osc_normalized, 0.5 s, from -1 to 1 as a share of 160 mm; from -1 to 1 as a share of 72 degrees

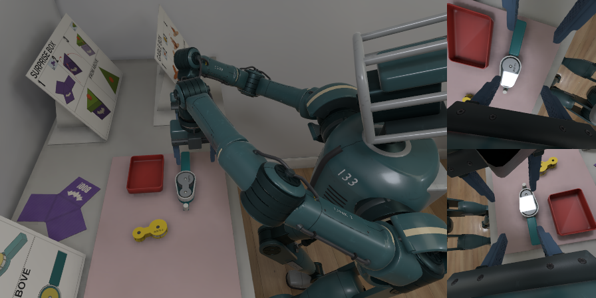R 461 -200 971, -3 58 -82, 100 5 0, 58. L 453 -100 974, 0 0 -100, -100 -8 0, 80. Base. Camera 424 463 1580, -6 -70 -71, -100 6 2

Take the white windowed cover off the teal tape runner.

[0.000, 0.000, 0.000, 0.000, 0.000, 0.000, -0.06, 0.000, 0.000, 0.000, 0.000, 0.000, 0.000, -0.45, 0.202, 0.139, -0.045]
